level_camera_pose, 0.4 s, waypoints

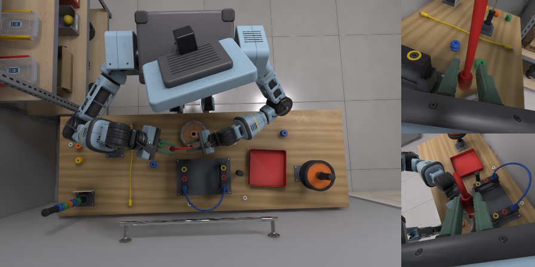R -98 944 40, 74 64 -18, -22 -1 -97, 17. L -48 1274 61, -89 40 -22, -24 0 97, 26. Base. Camera 1441, 1 99 10, 100 -1 0
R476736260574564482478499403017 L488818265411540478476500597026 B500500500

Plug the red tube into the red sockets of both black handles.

R476736260575564482478499403000 L488818265411540478476500597000
